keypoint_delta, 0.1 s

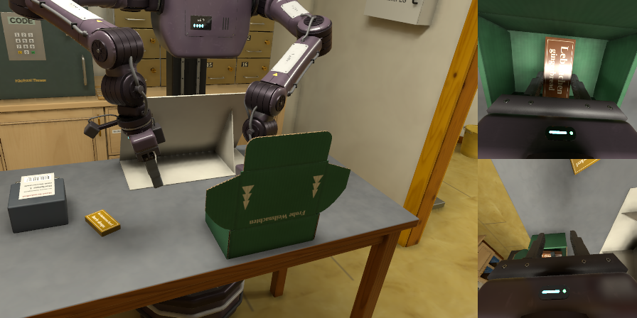R -153 420 732, 24 96 10, -39 1 92, 50. L 96 534 796, 8 98 -18, -92 1 -39, 54. Base. Camera 593, 4 44 90, 100 -8 0

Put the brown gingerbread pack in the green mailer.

R500500500 L503526502509500502491500493 B500500500
